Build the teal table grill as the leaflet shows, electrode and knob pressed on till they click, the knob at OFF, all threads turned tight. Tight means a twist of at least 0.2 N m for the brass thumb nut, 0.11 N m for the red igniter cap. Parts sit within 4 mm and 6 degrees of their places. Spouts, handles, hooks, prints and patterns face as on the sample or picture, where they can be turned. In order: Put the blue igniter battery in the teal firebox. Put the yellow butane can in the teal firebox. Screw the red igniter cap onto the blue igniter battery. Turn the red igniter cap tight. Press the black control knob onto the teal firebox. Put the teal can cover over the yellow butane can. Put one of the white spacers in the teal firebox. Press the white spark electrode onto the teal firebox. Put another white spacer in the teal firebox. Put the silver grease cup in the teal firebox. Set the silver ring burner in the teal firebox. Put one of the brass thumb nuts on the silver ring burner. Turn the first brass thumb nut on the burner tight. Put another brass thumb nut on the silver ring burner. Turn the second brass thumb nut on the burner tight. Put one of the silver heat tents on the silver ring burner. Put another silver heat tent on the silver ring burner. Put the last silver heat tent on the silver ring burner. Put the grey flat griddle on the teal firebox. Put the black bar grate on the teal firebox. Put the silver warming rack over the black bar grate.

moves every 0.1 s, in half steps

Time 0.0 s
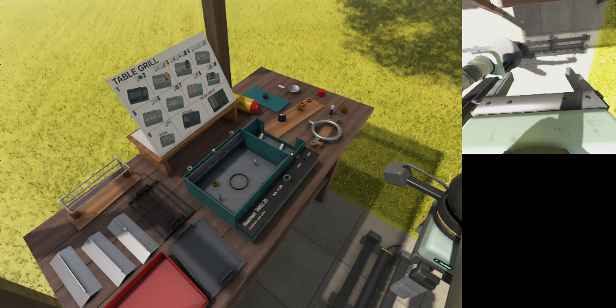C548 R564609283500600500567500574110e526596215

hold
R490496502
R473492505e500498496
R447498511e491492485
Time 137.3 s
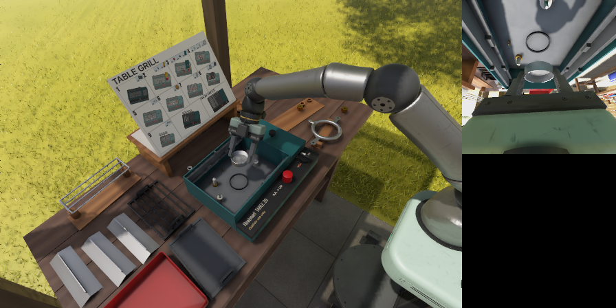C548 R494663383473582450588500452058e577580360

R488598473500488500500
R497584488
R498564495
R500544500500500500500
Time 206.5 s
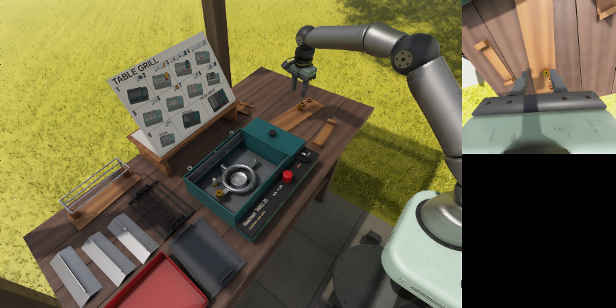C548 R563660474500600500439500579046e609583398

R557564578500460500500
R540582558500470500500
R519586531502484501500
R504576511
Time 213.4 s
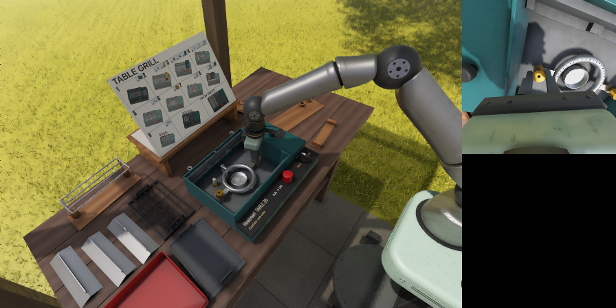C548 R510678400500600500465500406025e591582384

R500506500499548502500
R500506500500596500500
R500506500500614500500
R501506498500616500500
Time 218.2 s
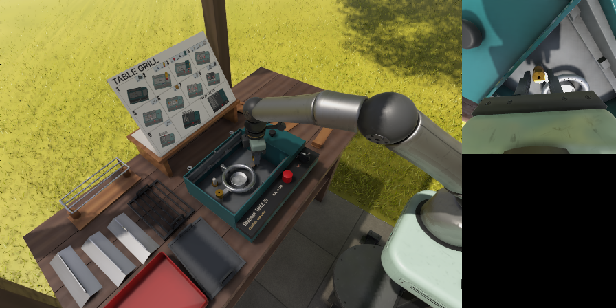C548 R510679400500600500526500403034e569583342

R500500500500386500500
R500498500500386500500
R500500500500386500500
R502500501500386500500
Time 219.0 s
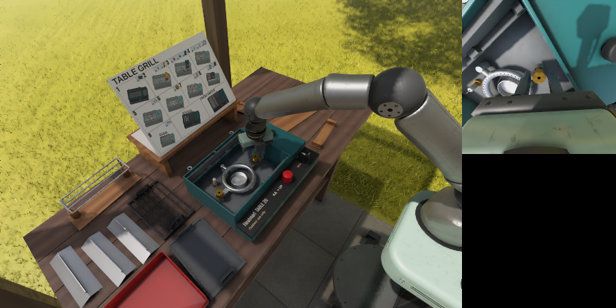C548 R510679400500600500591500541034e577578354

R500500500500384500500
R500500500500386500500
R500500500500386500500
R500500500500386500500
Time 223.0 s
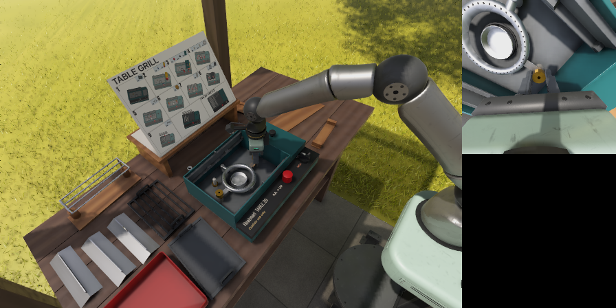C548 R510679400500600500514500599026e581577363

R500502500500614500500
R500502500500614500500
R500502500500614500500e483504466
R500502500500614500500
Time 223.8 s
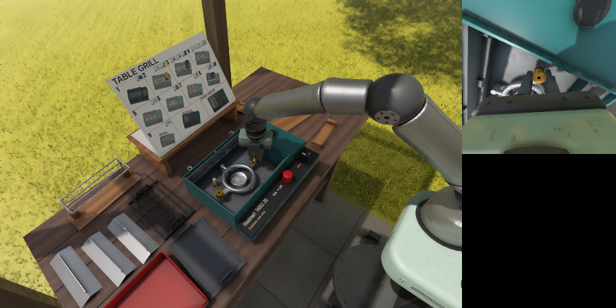C548 R510679400500600500595500470026e574579350

R500502500500616500500
R500502500500614500500
R500502500500614500500
R500502500500614500500e483518466
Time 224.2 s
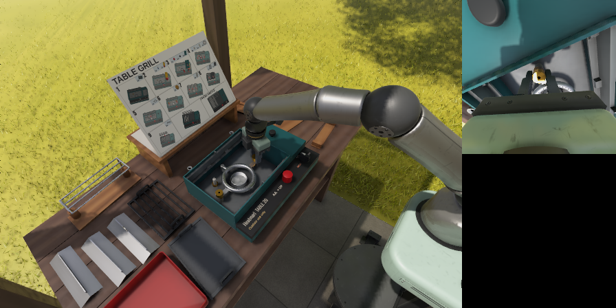C548 R510679400500600500538500408026e571582344

R500502500500614500500
R500502500500614500500
R500502500500614500500
R500502500500598500500
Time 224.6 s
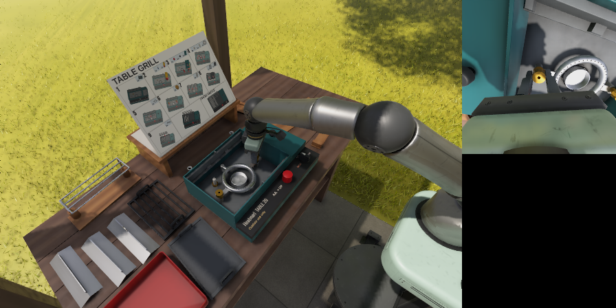C548 R510679400500600500456500410026e567586338

R500502500500552500500
R500502500500514500500
hold
hold
R500502500500500500510
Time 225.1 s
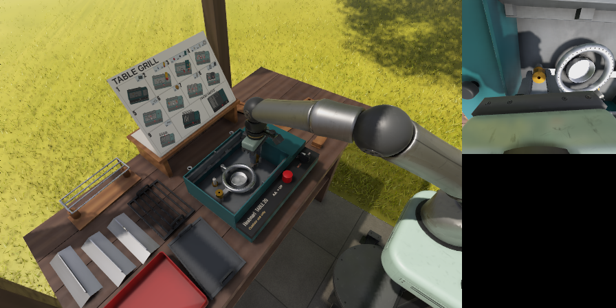C548 R510679400500600500444500417026e566587336

R500502500500500500508
hold
hold
R500500500500482500500
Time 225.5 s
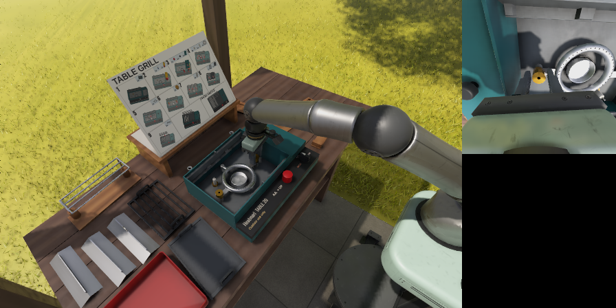C548 R510679400500600500445500416034e566587336

R500500500500438500500
R500498500500400500500
R500498500500386500500
R500500500500386500500
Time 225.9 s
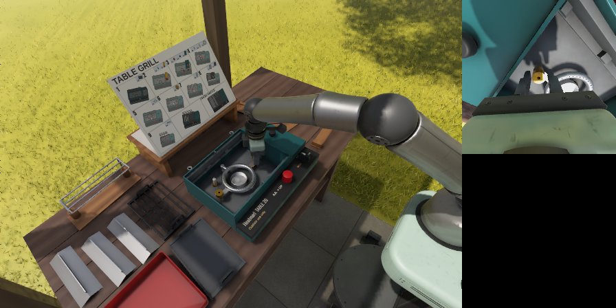C548 R510679399500600500515500401034e569584341

R500500500500386500500
R500500500500386500500e513488524
R500500500500386500500
R500500500500386500500
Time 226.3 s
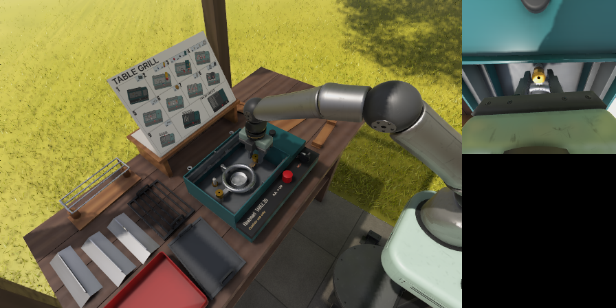C548 R510679399500600500585500448034e572581346

R500500500500386500500
R500500500500386500500
R500500500500386500500
R500500500500386500500
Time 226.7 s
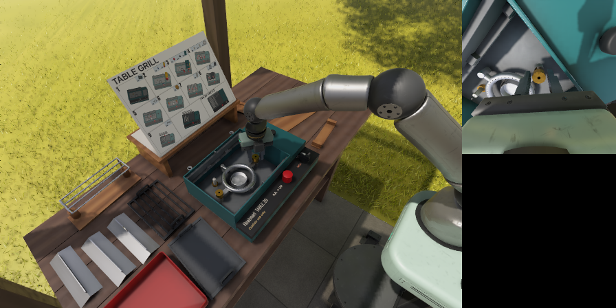C548 R510679400500600500595500531034e576579353

R500500500500386500500
R500500500500384500500
R500500500500386500500
R500500500500386500500
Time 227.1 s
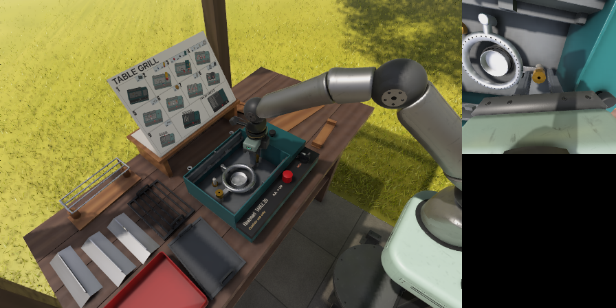C548 R510679400500600500537500593034e579578360

R500500500500386500500
R500500500500386500500
R500500500500386500500e512500523
R500500500500386500500
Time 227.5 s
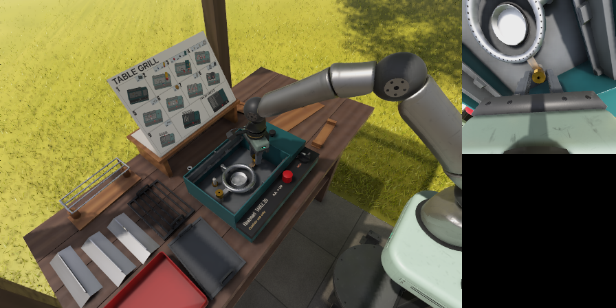C548 R510679400500600500453500588034e583578366

R501500498500386500500
R500500500500386500500
R500500500500386500500
R500500500502386501500
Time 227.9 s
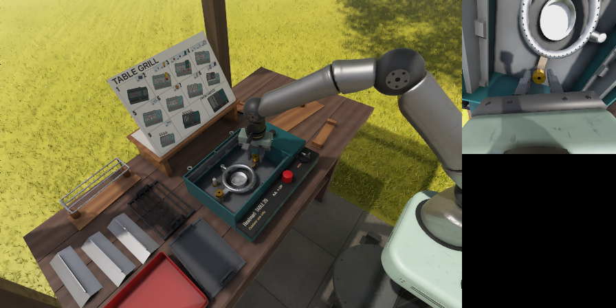C548 R510679400500600500402500521034e586579373

R500500500502386501500
R500500500500386500500
R500500500498386499500
R500500500500386500500
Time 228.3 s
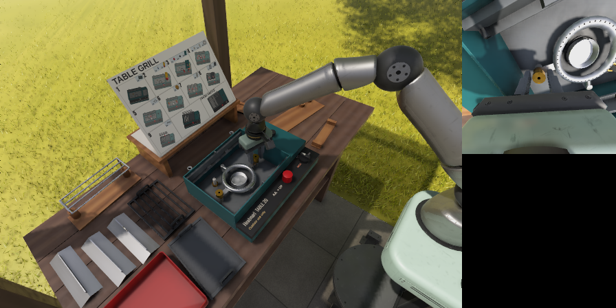C548 R510679400500600500421500439034e589581379

R500500500499386502500
R500500500500404500500
R499502502500448500500
R498500499
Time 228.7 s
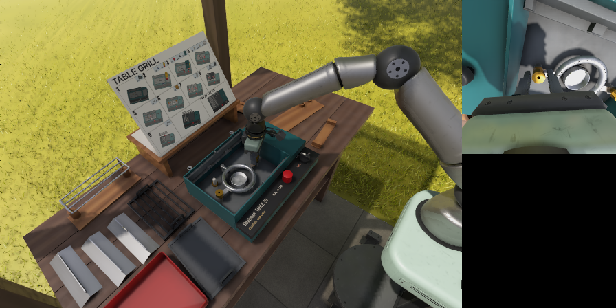C548 R510679400500600500465500406034e591583384

hold
R500500500500500500500
hold
hold
R500500500500500500466
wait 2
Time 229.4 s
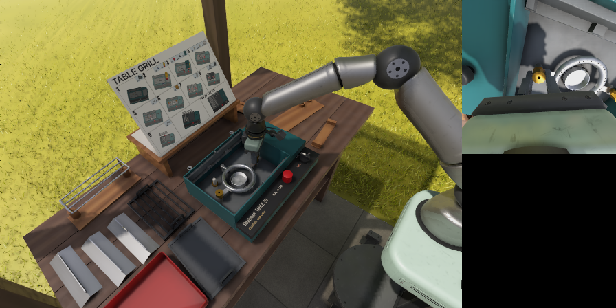C548 R510679400500600500466500406025e591583384

hold
R501500498500518500500
R501500498500564500500
R501500498500600500500
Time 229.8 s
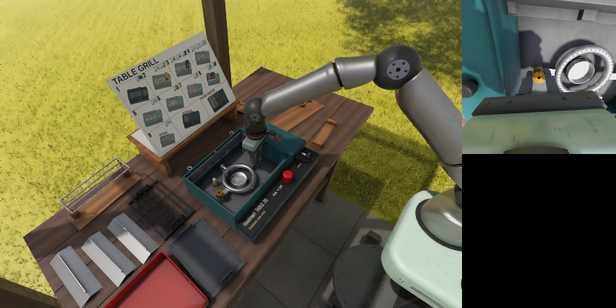C548 R510679400500600500438500421025e590582383

R501500498500614500500
R501500498500616500500
R501500498500614500500
R501500498500616500500
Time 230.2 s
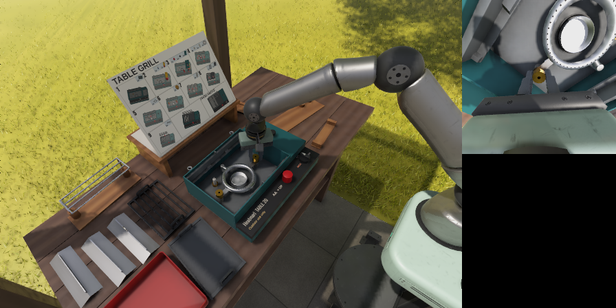C548 R510679400500600500400500496025e588580376

R501500498500616500500
R501500498500614500500
R501500498500614500500
R501500498500614500500
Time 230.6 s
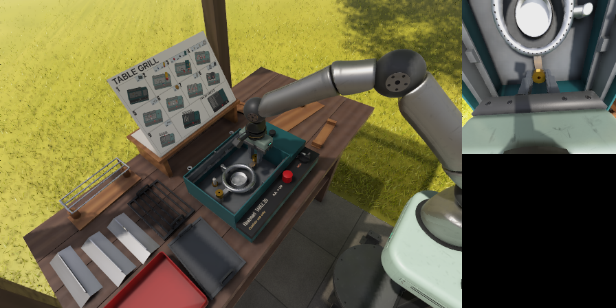C548 R510679400500600500433500574025e584578370

R500500500500614500500
R500500500500616500500e482498463
R500500500500616500500
R500500500500614500500
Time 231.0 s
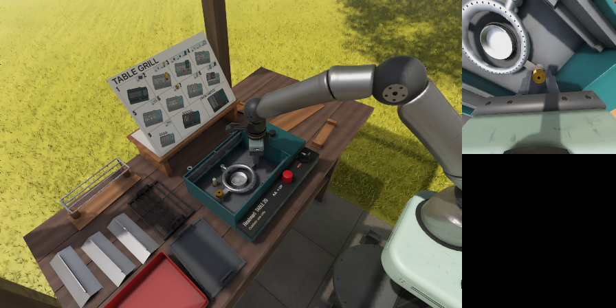C548 R510679400500600500514500599025e581577363

R500500500500614500500
R500500500500614500500
R500500500500614500500
R500500500500616500500
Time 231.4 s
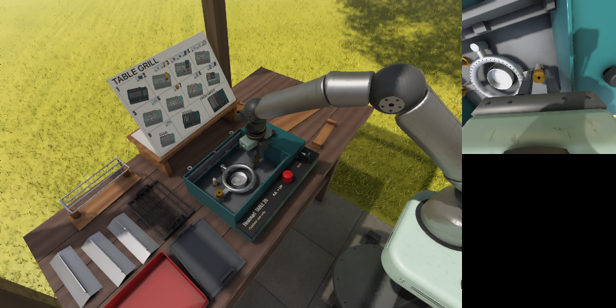C548 R510679400500600500584500554025e577578356

R500500500500616500500
R500500500500614500500
R500500500500614500500
R500502500500614500500
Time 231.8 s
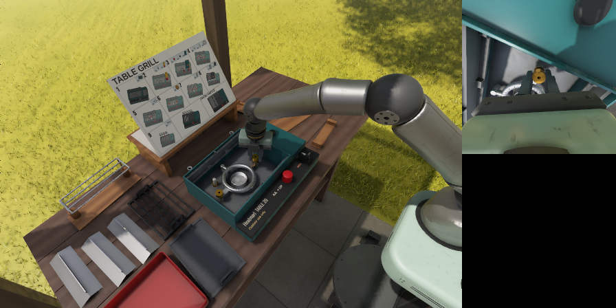C548 R510679400500600500595500470025e574580350

R500502500500614500500
R500502500500614500500
R500502500500614500500e483516466
R500502500500614500500
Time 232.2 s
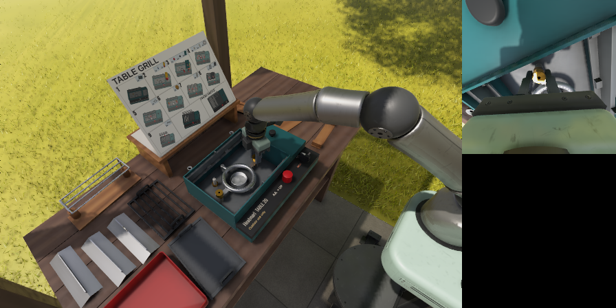C548 R510679400500600500539500408025e570583344

R500502500500614500500
R500502500500616500500
R500502500500616500500
R500502500500596500500
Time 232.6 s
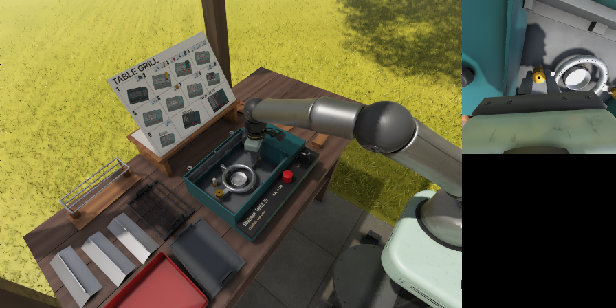C548 R510679400500600500456500410025e567586338

R500500500500552500500
hold
hold
R500500500500500500510
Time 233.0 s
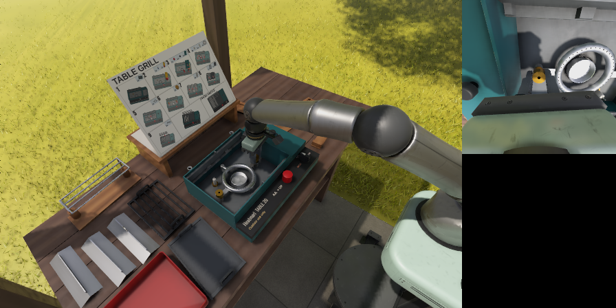C548 R510679400500600500443500417025e566587336

R500500500500500500509
hold
hold
R500500500500496500500
R500500500500460500500
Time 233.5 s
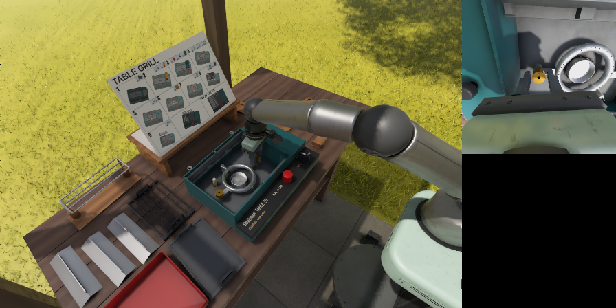C548 R510679400500600500444500417034e566587336

R500500500500416500500
R500500500500392500500
R500500500500386500500e513484524
R500500500500386500500
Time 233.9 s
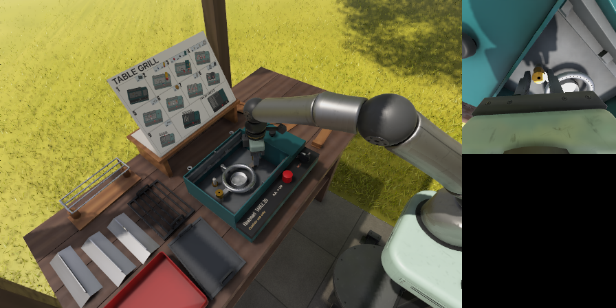C548 R510679400500600500515500401034e569584341

R500500500500384500500
R500500500500386500500
R500500500500386500500
R500500500500386500500
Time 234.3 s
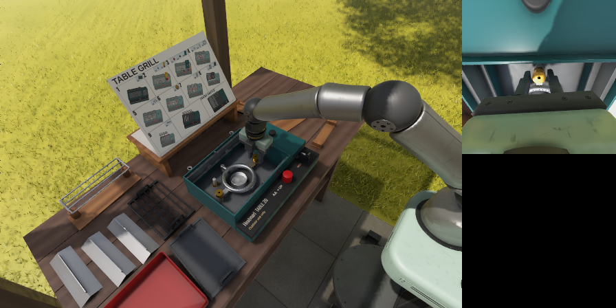C548 R510679400500600500585500448034e572581347

R500500500500386500500
R500498500500386500500
R502500501500386500500
R500500500500386500500
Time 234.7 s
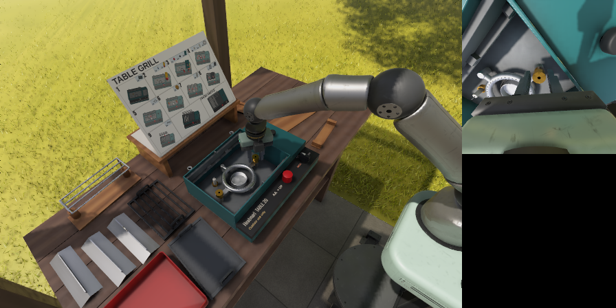C548 R510679400500600500595500531034e576579354

R500500500500386500500
R500500500500386500500e513498524
R500500500500386500500
R501500498500386500500
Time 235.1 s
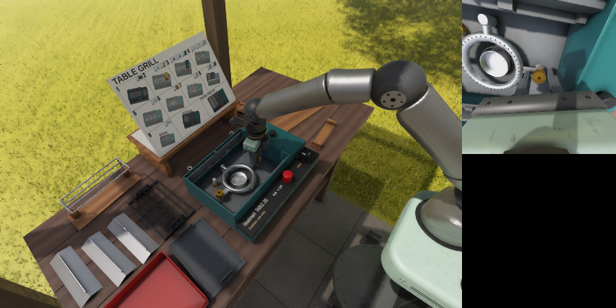C548 R510679400500600500537500593034e579578360

R500500500500386500500
R500500500500384500500
R500500500500386500500
R502500501500386500500
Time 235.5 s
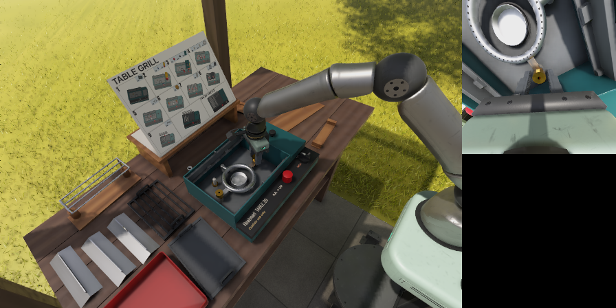C548 R510679400500600500453500588034e583578367

R500502500500386500500
R500502500500386500500
R500500500500386500500
R500498500500386500500
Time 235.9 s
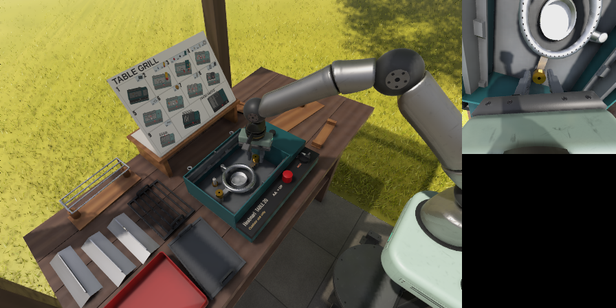C548 R510679399500600500402500521034e586579374

R500500500499386502500
R500500500499386502500
R500500500500386500500
R500500500502386501500
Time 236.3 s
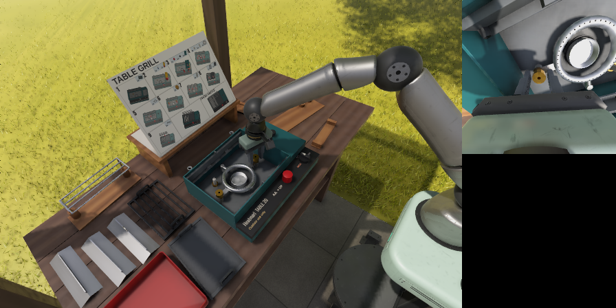C548 R510679399500600500421500439034e589582380

R500500500500388500500
R500500500500424500500
R499502502499470502500
hold
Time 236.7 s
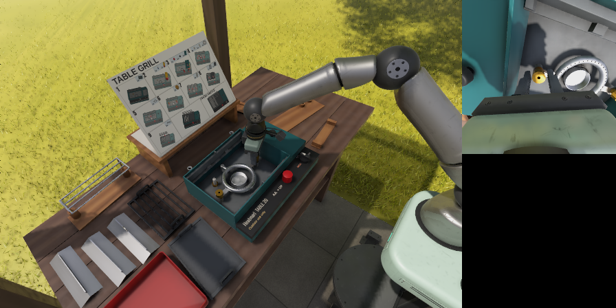C548 R510679400500600500466500406034e591583385

R500500500
hold
hold
R500500500500500500466
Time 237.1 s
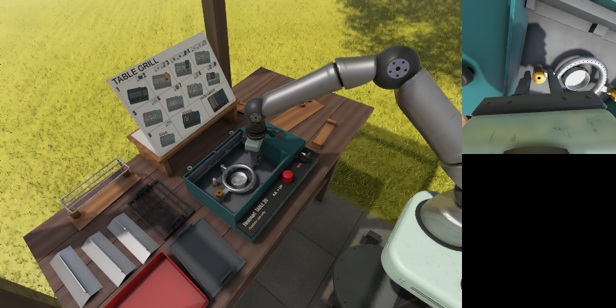C548 R510679400499600500466499406033e592583385

hold
hold
hold
R500500500500520500500
R500500500500564500500
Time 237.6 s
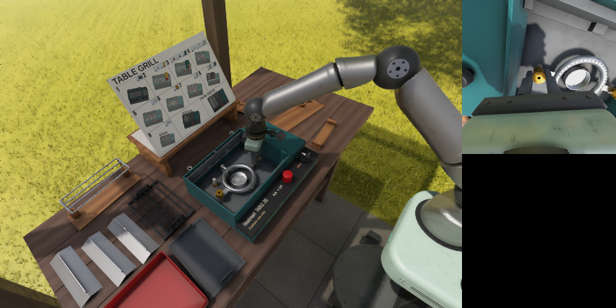C548 R510679400499600500460499408026e591583384

R500500500500600500500e484484467
R500500500500612500500
R500500500500614500500
R500500500498616499500
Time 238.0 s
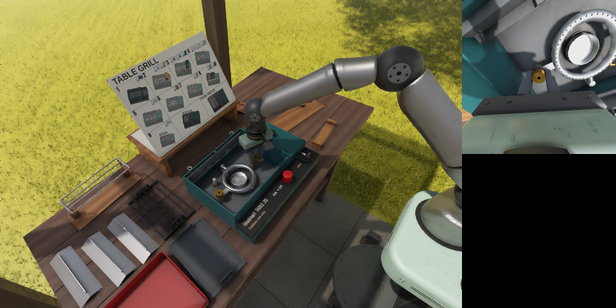C548 R510679400499600500406499465026e588580377

R500500500498614499500
R500502500498614499500
R500502500500616500500
R500502500501616498500
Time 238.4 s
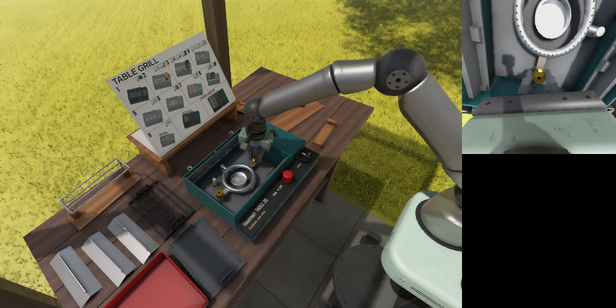C548 R510679400499600500413499549026e585578371

R500502500498614499500
R500502500498614499500
R500502500498616499500
R500502500499616497500
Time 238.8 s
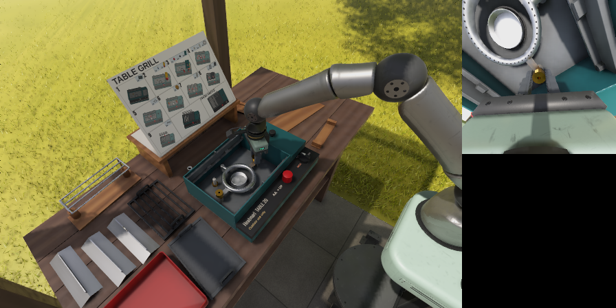C548 R510679400499600500482500598026e582578365

R500502500498614499500
R500502500498614499500
R500502500498614499500
R500502500500614500500
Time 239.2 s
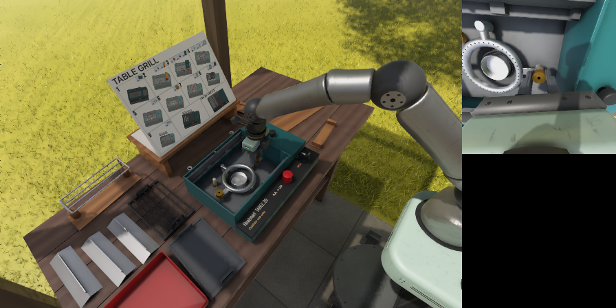C548 R510679400500600500564500577026e578578358

R501502498500614500500
R501502498498616499500
R500502500498616499500e481510465
R500502500500614500500
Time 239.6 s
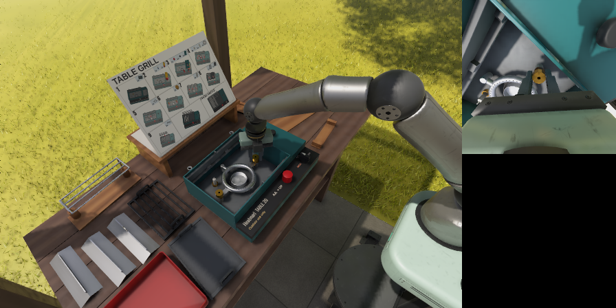C548 R510680400500600500600500500026e575580351

R500502500500596500500
R500502500500552500500
hold
hold
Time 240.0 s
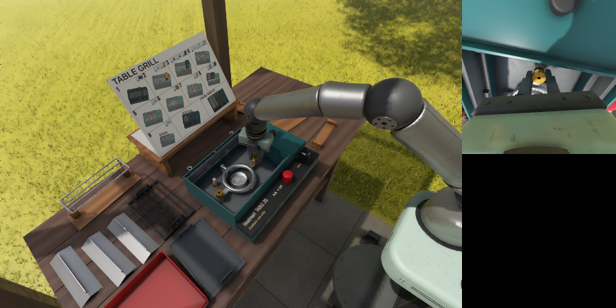C548 R510680400500600500590500457026e573581348

R500502500500542500500
R500502500500586500500
R500502500500602500500
R500502500500602500500
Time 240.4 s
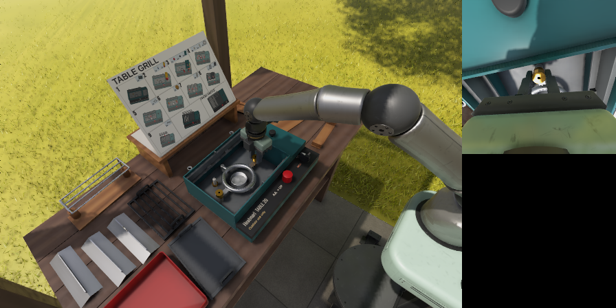C548 R510680400499600500557500418026e571582344

R500502500500602500500
R500502500500604500500
R500502500500604500500
R500502500500598500500
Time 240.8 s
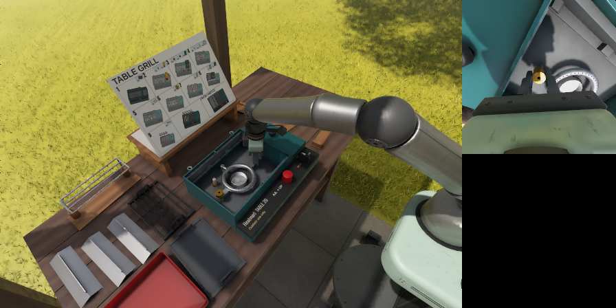C548 R510680400499600500484500401026e567585339

R500502500500562500500
R500502500500524500500
hold
hold
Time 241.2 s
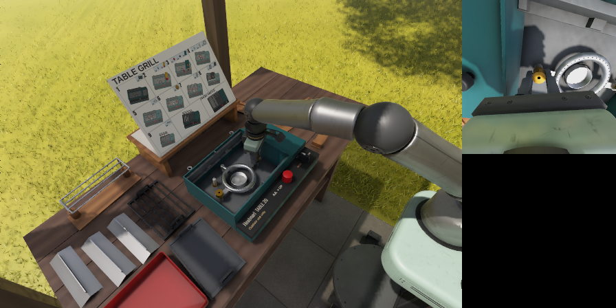C548 R510680400499600500458500409026e566587337

R500502500498502499510
R500502500498502499508
R500500500500502500500
hold
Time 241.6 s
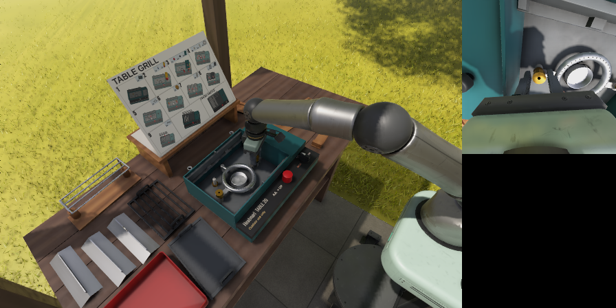C548 R510680400500600500458499409034e566587338

hold
hold
R500480500
R498460499
